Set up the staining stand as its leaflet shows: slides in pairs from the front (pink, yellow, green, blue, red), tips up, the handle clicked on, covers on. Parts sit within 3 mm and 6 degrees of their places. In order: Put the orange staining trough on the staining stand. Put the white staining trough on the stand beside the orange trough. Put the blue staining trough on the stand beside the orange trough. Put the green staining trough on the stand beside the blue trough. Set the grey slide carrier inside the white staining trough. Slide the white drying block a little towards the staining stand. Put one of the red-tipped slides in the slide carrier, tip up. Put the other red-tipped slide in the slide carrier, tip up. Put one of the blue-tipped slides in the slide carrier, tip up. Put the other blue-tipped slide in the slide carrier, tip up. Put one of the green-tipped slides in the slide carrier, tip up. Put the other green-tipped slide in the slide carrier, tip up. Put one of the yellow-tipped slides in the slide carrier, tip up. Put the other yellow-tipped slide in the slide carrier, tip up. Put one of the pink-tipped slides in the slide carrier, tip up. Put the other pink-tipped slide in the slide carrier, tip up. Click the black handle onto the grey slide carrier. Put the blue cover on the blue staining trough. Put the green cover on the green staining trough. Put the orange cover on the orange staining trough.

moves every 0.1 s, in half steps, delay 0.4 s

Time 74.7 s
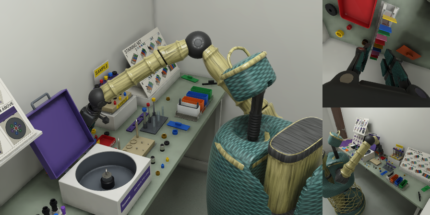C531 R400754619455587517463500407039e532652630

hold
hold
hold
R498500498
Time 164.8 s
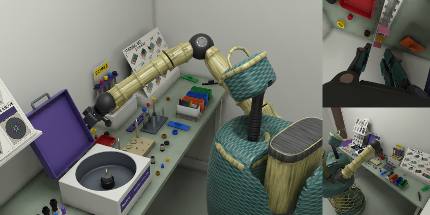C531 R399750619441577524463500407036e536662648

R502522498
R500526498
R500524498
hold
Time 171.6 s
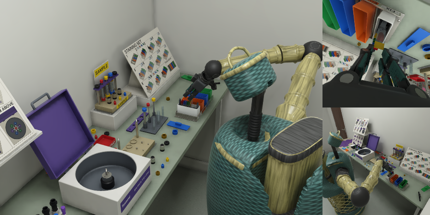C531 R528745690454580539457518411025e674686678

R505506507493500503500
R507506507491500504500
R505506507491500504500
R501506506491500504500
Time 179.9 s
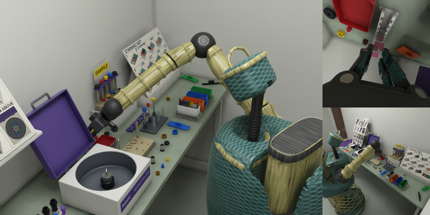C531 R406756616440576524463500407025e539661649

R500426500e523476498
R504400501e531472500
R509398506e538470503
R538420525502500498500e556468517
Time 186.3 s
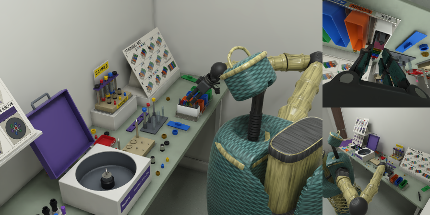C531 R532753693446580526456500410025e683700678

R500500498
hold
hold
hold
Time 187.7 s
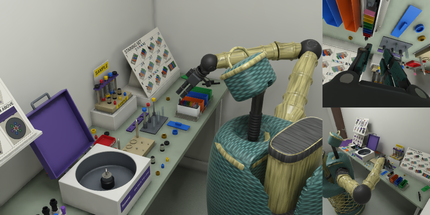C531 R517738686446580526456500410033e667682679

R402490447502496502500e392454490
R404504447e392462490
R404516449e390468488
R404526449500498502500e390478488
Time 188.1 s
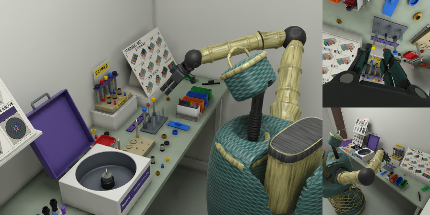C531 R496728676446580526457500410033e645665678

R406528450e391484486
R408530450501498504500e393488482
R408528450e394494480
R406526450500498502500e394500478
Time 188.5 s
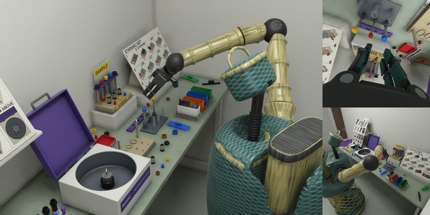C531 R474729664445579526458501409033e620656676

R406524450500498502500e395502474
R406522450502498502500e398506471
R404518449502498502500e400508467
R403516451501498504500e403512464
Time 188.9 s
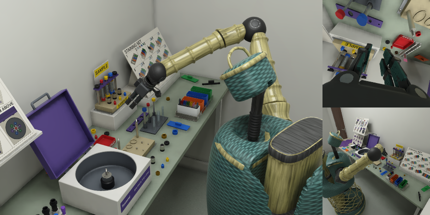C531 R453735653444579525459500409033e595653672

R403514451e405516462
R403510451502498502503e408520460
R403508451e410522457
R403510451e413526455
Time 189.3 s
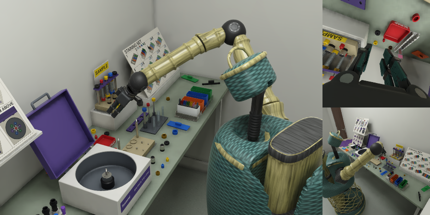C531 R432740642443578525461500408033e572654665

R407512454501498504500e419530456
R416516460e427530458
R446528476e448528472
R474534489
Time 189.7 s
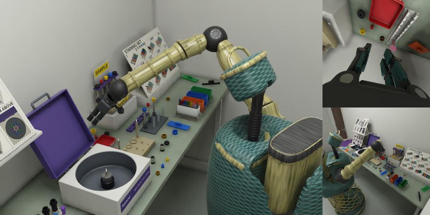C531 R410742631442578524462500408036e550658656

R492524499
hold
hold
hold
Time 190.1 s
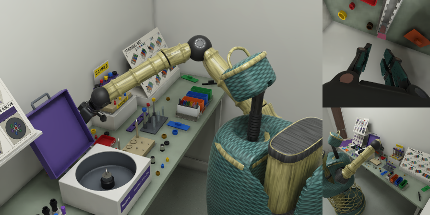C531 R392747621441577524462500407036e534665647

R500500502
R500500502
R501500504
hold
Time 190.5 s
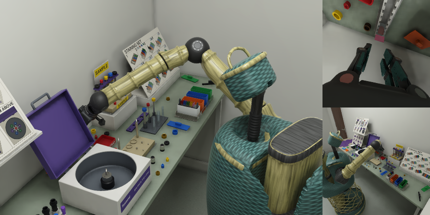C531 R391750621440577524462500407036e532666646

hold
hold
R500510500
R500522500
R500528500
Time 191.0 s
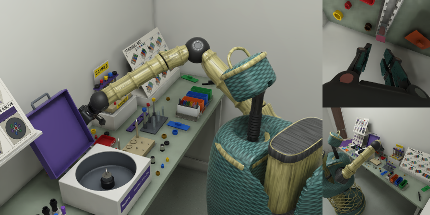C531 R391750622440577524462500407036e532666647

R500524500
R500514500
Re499508508
hold
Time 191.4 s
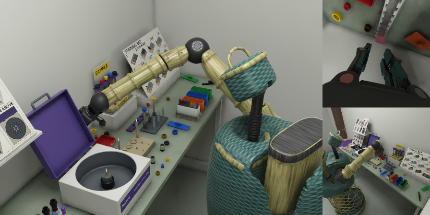C531 R391753622440577524462500407036e532667647

R500500500500498500486
R498500498
hold
hold
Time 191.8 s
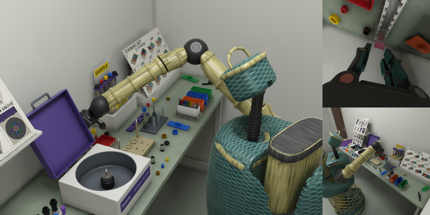C531 R391756622440576524462500407036e531668647

R502500502
R502500502500500500496
hold
hold
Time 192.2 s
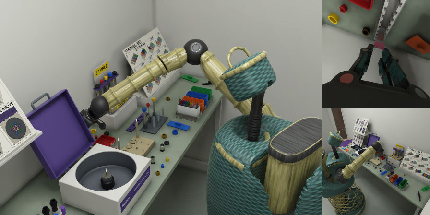C531 R391756622440577524463500407025e531669647

hold
R500500498
hold
R500500498
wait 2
R500464498
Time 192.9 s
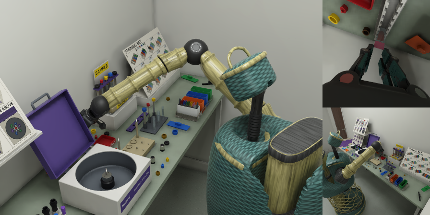C531 R391756622440576524463500407025e531669648

R500428500
R502400498e525470499
R509398504e532470504
R541420520500502498500e552464516
R575446534502502498500e574460530
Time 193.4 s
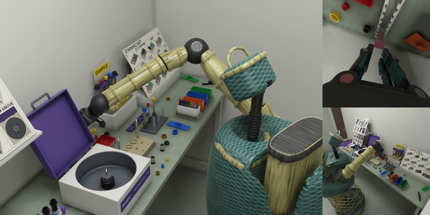C531 R391751622440576524463500407025e532667647

R593462544e588460539
R597470549502500498500e592466542
R597474547503502496500e592472540
R597476547503502496500e593476536
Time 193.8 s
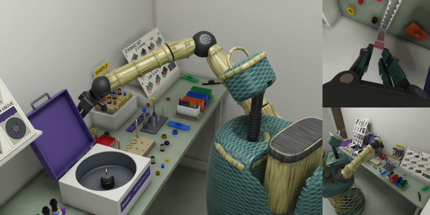C531 R398732624441577525462501407025e540660648

R599478547e596478532
R601480549503502496500e600482533
R601482547505502497500e598488529
R599486545505502497500e599490525
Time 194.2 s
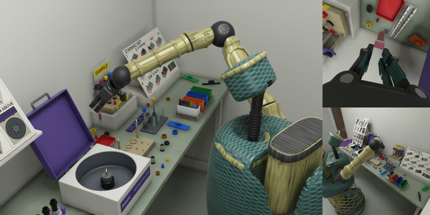C531 R419725634441576527462503408025e560652657

R601490545505502495500e598494522
R603490548505504495500e600496519
R601494545507504495500e601502517
R601496545507504495500e601508517
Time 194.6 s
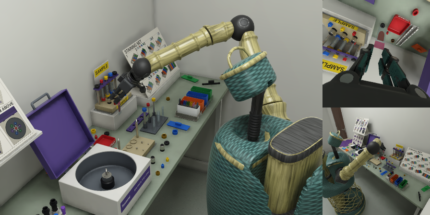C531 R441721644442576529461506408025e582648663

R601500547505502495500e603512515
R603506548505502497500e605518516
R601510547505502497500e605528518
R597512547e605538518
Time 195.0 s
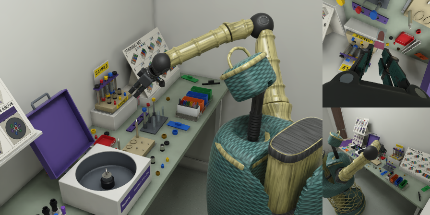C531 R464719654445576534460511409025e605647668

R597518549502502498500e607546516
R599520549e607554514
R601520549502502498500e610560510
R598520551e609566506
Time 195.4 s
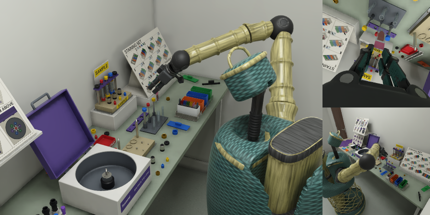C531 R486719665446576537459515410025e629652671

R594522550500502498500e603574503
R593522548502502498500e600580500
R587524545502502498500e592584499
R577530537e578580496
